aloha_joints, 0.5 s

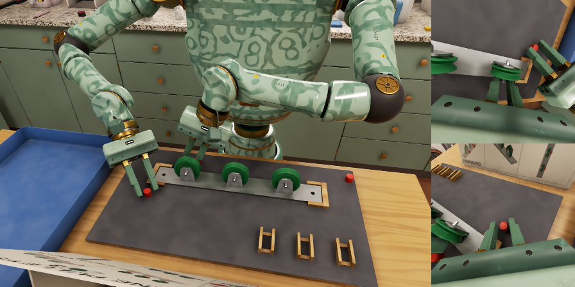R joints 32 61 -54 120 51 -40 29, 469 -193 27, 58 50 -65, 66 -76 0, 26. L joints 71 8 -87 104 80 -89 123, 385 -111 49, 16 -36 -92, 0 -93 37, 16. Torso joints 331. Base. Camera 894 58 522, -76 -16 -62, -19 98 -2
[1.244, 0.131, -1.518, 1.813, 1.390, -1.554, 2.153, 0.15, 0.566, 1.068, -0.939, 2.094, 0.899, -0.706, 0.499, 0.23, 0.331, 0.000, 0.000, 0.000]

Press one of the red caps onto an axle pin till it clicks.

[1.243, 0.131, -1.518, 1.812, 1.389, -1.553, 2.151, 0.31, 0.566, 1.067, -0.939, 2.093, 0.899, -0.706, 0.498, 0.00, 0.331, 0.000, 0.000, 0.000]
